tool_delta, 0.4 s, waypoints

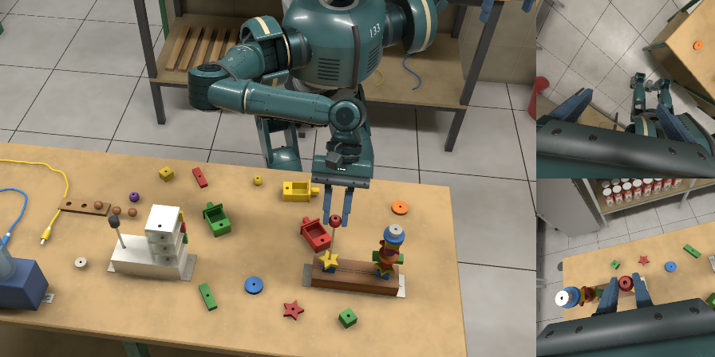R 134 893 683, -9 82 -57, -99 -1 14, 25. L 561 738 1180, 0 100 0, -93 0 -36, 110. Base. Camera 1114, 0 75 66, 100 0 0

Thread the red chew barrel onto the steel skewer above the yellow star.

R491500515500502500495
